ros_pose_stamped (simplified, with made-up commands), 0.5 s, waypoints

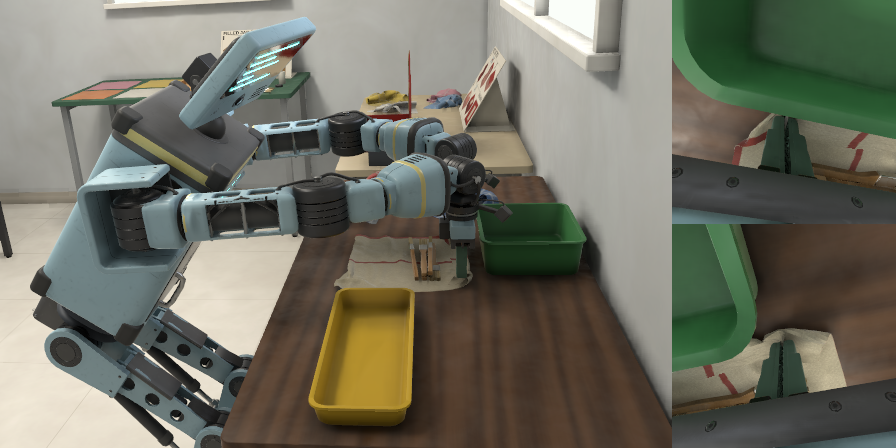R 677 -70 18, 0 1 -100, 0 -100 -1, 2. L 672 106 18, 0 1 -100, 0 -100 -1, 2. Base. Camera 609 -1431 645, -13 93 -35, 99 11 -6
right_pose: {position: {x: 0.6765, y: -0.0704, z: 0.0178}, orientation: {x: -1.000, y: -0.001, z: -0.001, w: 0.004}}
right_gripper: {position: 0.0019}
left_pose: {position: {x: 0.6718, y: 0.1065, z: 0.0181}, orientation: {x: -1.000, y: 0.002, z: 0.000, w: 0.003}}
left_gripper: {position: 0.0023}
base: {forward: 0.0000, left: 0.0000, turn_left: 0.000}

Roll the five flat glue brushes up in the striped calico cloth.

right_pose: {position: {x: 0.6746, y: -0.0701, z: 0.0324}, orientation: {x: -1.000, y: 0.000, z: -0.001, w: 0.002}}
right_gripper: {position: 0.0029}
left_pose: {position: {x: 0.6696, y: 0.1056, z: 0.0315}, orientation: {x: -1.000, y: 0.002, z: 0.000, w: 0.004}}
left_gripper: {position: 0.0030}
base: {forward: -0.0002, left: 0.0000, turn_left: 0.000}
